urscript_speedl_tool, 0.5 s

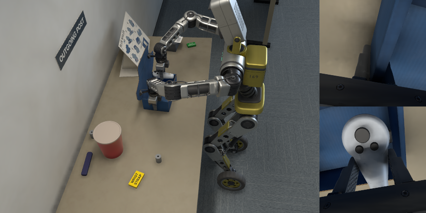R -96 1373 1535, 0 100 0, 22 0 98, 46. L -150 1472 1351, -1 100 1, 23 0 97, 9. Base. Camera 1501, -6 73 68, 100 8 0

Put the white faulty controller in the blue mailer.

speedl(in_tool([0.028, -0.002, 0.110, 0.00, 0.00, 0.00]), a=5) # right
rq_move(162) # right
speedl(in_tool([0.000, 0.000, 0.000, 0.00, 0.00, 0.00]), a=5) # left
rq_move(255) # left
set_base([0.000, 0.000, 0.000])
